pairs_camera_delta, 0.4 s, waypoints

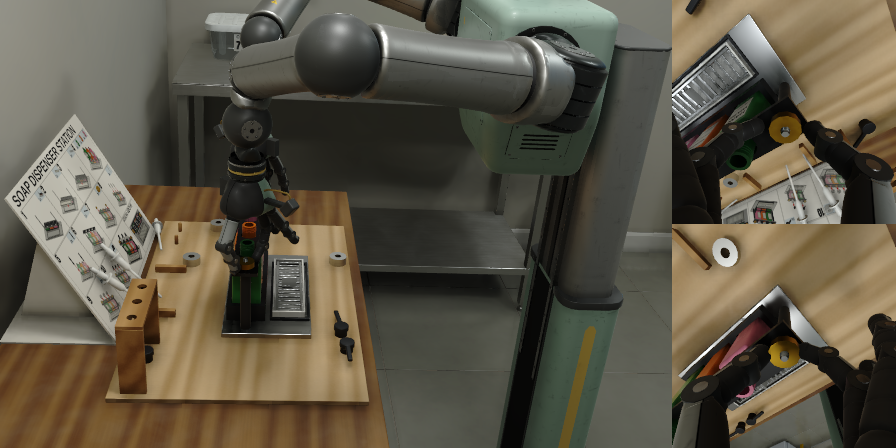R -164 -51 1501, -6 90 43, 54 -33 77, 22, tips 0 -21 144, 23 79 145, 0 19 146, -23 79 145. L -149 56 1277, -6 90 43, -59 32 -74, 35, tips 0 27 145, 23 -98 133, 0 -26 146, -23 -101 131. Base. Camera 764, 6 -90 -43

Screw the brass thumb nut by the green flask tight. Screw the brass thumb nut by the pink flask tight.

R: position x=+0 y=+0 z=+0 rotation rx=+0.0 ry=+0.1 rz=+0.1 grip=-14 thumb thumb_x=+0 thumb_y=+14 thumb_z=-6 index index_x=+0 index_y=+0 index_z=+0 middle middle_x=+0 middle_y=-21 middle_z=-9 ring ring_x=+0 ring_y=+0 ring_z=+0 | L: position x=+1 y=+0 z=-1 rotation rx=+0.2 ry=-2.7 rz=-1.3 grip=+1 thumb thumb_x=+0 thumb_y=+1 thumb_z=+0 index index_x=+0 index_y=-4 index_z=-4 middle middle_x=+0 middle_y=+0 middle_z=+0 ring ring_x=+0 ring_y=-2 ring_z=-1 | base forward=+0 left=+0 turn_left=+0.0
